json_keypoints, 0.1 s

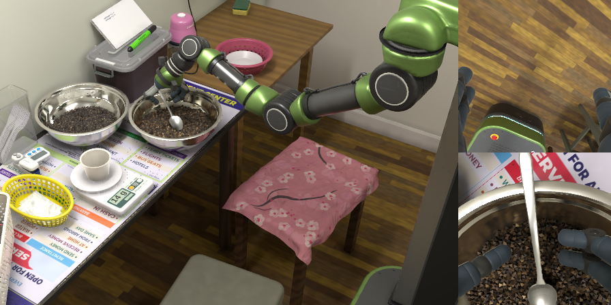R 26 -954 815, -14 -29 -95, -86 51 -3, 45, tips 0 -32 129, 12 30 131, -12 31 131. L 718 221 646, 3 -1 -100, 45 -89 2, 126, tips 0 75 145, 12 -74 147, -12 -74 147. Camera 1275 26 1881, -67 -40 -63, -52 85 1
{"right": {"points": [43.2, -918.7, 928.2, 54.2, -970.3, 815.7, -1.5, -937.0, 813.7], "thumb": [0.0, -31.6, 129.4], "index": [11.5, 30.5, 130.8], "middle": [-11.5, 30.5, 130.9]}, "left": {"points": [714.0, 221.5, 766.1, 751.0, 155.4, 647.8, 685.0, 285.7, 644.5], "thumb": [0.0, 75.2, 145.4], "index": [11.5, -74.1, 146.5], "middle": [-11.5, -74.1, 146.5]}}

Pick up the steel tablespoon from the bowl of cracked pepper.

{"right": {"points": [39.3, -933.6, 927.8, 47.0, -982.4, 813.8, -8.0, -949.3, 814.0], "thumb": [0.0, -30.8, 129.0], "index": [11.5, 31.1, 130.7], "middle": [-11.5, 30.3, 130.8]}, "left": {"points": [713.9, 222.2, 765.9, 751.0, 155.8, 647.8, 685.1, 286.2, 644.2]}}
